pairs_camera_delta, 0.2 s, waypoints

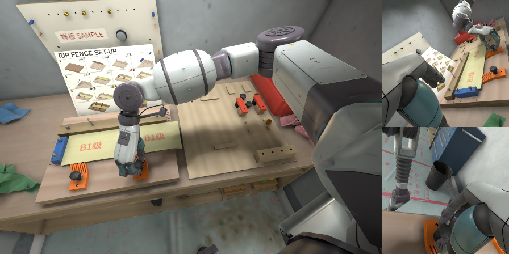R -192 132 602, 0 59 80, -30 77 -57, 24, tips 22 36 153, 34 80 155, 9 79 154. L -711 95 443, 26 37 89, -71 70 -9, 119, tips 21 14 152, 30 -130 154, 6 -130 154. Base. Head -27 54. Camera 654, 0 -59 -81

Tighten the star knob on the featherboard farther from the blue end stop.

R: position x=+2 y=+0 z=+0 rotation rx=-0.1 ry=+12.4 rz=+17.3 grip=-17 thumb thumb_x=+4 thumb_y=+34 thumb_z=-14 index index_x=-3 index_y=-18 index_z=-6 middle middle_x=-1 middle_y=-17 middle_z=-7 | L: position x=+3 y=-2 z=-2 rotation rx=+0.0 ry=-0.1 rz=+0.1 middle middle_x=+0 middle_y=+0 middle_z=+0 | base forward=+0 left=+0 turn_left=+0.0 | head pan=+0.1 tilt=+0.0
